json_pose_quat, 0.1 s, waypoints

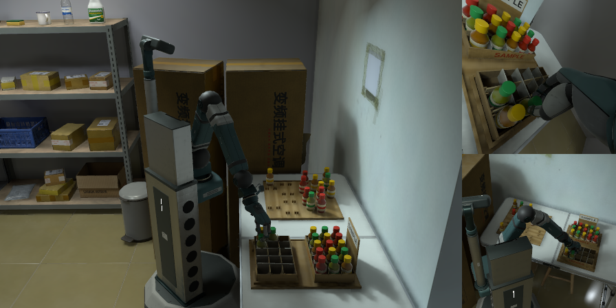R -10 -511 101, 0 -1 -100, -17 -99 1, 19, tips 15 27 124, 22 62 126, 4 61 125. Base. Camera -965 -1462 1063, 59 70 -41, 76 -65 -2
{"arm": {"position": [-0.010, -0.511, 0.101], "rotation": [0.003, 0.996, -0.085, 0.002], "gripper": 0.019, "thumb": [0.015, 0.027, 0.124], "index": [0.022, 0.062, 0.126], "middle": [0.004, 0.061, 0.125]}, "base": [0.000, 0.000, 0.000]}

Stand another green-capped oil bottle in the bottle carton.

{"arm": {"position": [-0.010, -0.511, 0.102], "rotation": [0.003, 0.997, -0.078, 0.001], "gripper": 0.004, "thumb": [0.016, 0.030, 0.124], "index": [0.021, 0.059, 0.125], "middle": [0.004, 0.060, 0.125]}}
